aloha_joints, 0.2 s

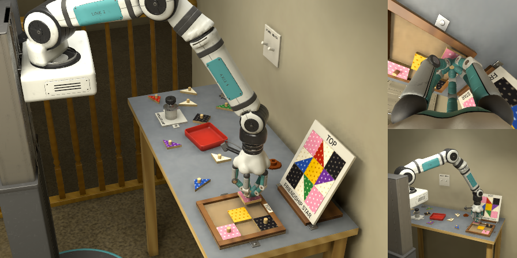R joints 31 66 80 0 34 -13, 574 -306 49, 0 0 -100, 95 -30 0, 6, tips 0 -12 146, 10 -3 146, 6 8 146, -7 9 146, -11 -4 146. Torso joints 890. Base. Camera 112 -1512 1060, 20 83 -53, 97 -24 0
[0.539, 1.149, 1.403, 0.006, 0.586, -0.235, 0.04, 0.000, -0.012, 0.146, 0.010, -0.003, 0.146, 0.006, 0.008, 0.146, -0.007, 0.009, 0.146, -0.011, -0.004, 0.146, 0.890, 0.000, 0.000, 0.000]

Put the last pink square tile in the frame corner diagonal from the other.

[0.539, 1.150, 1.402, 0.006, 0.586, -0.231, 0.00, 0.000, -0.003, 0.140, -0.005, 0.002, 0.136, -0.003, -0.003, 0.137, 0.002, -0.003, 0.137, 0.003, 0.001, 0.137, 0.890, 0.000, 0.000, 0.000]
